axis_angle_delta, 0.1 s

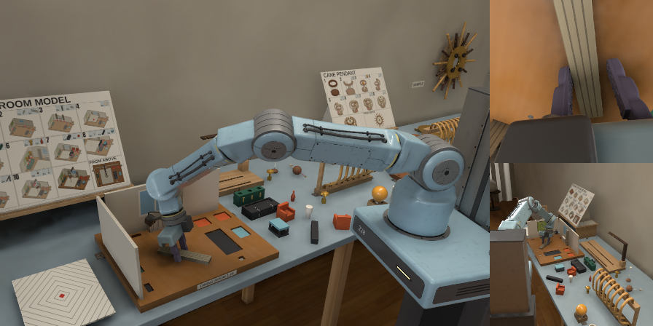R 641 -194 16, -24 14 -96, 52 85 0, 37. Base. Camera 794 753 702, -29 -87 -40, -96 29 7

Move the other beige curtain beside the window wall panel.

position: 0.0 0.0 0.0; gripper: 0.0
base: 0.0 0.0 0.0
